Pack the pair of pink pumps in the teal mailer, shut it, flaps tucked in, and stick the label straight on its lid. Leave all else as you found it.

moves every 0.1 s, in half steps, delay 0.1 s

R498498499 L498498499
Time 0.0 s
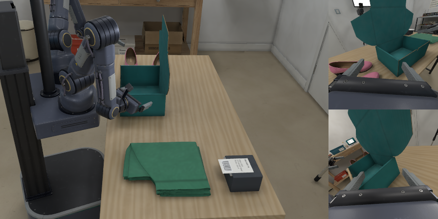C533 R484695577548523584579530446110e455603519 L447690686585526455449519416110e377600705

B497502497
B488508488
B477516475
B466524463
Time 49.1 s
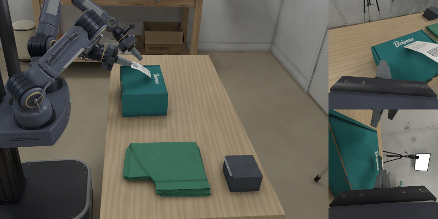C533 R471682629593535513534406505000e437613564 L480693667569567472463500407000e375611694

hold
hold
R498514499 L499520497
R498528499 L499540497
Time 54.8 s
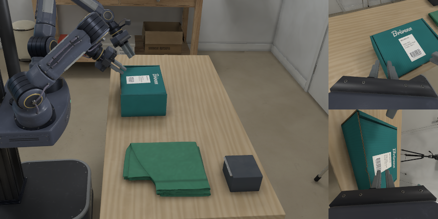C533 R461690626577562511562422509019e441614558 L466689668555580478463500407029e370599681

R444464469500500507540 L402470508508500521537
R442464468498502508540 L400472507508502521540
R442464468498502508535 L402472508508502521526
R443464470499500509540 L403470509508500521530
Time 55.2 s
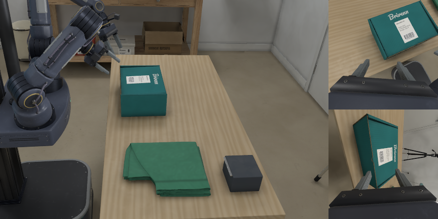C533 R449682620574567510566425509077e436607552 L446683670542589483463500407086e363587657

R444464469500500507500e480476471 L404468508509500520500
R448466471499500506500 L407470507509502520500
R466478482 L441480504
R486492492499500502500 L476494502501500505500
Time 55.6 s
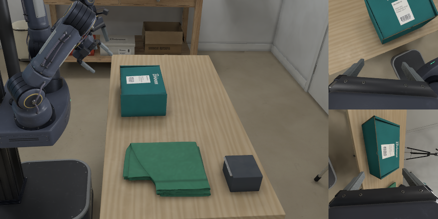C533 R438675614570570510570429510110e431601546 L427677672530595489463501407109e363583631

R498500499 L495500501
hold
hold
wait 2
R497500501
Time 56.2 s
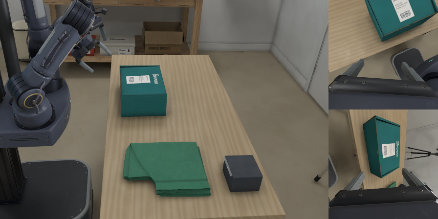C533 R438675613570571510570429510110e431601546 L426677672529595488463500407109e363583628

hold
hold
hold
hold
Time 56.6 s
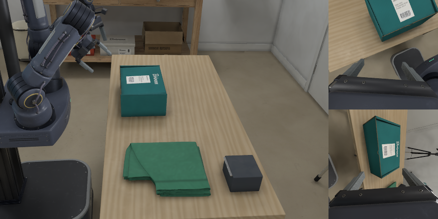C533 R437675614570571510570429510110e431601546 L426677672529595488463500407109e363583628

hold
hold
hold
hold
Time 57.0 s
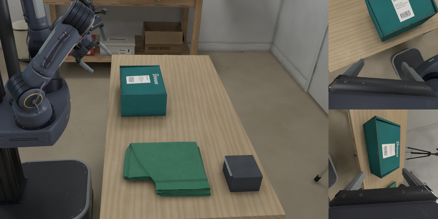C533 R437675614570571510570429510110e431601546 L426677672529595488463500407109e363583628

hold
hold
hold
hold
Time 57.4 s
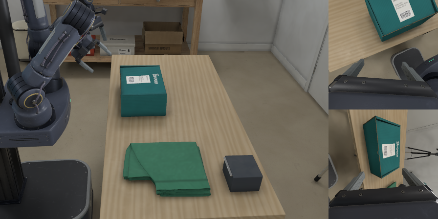C533 R437675614570571510570429510110e431601546 L426677672529595488463500407109e363583628

done
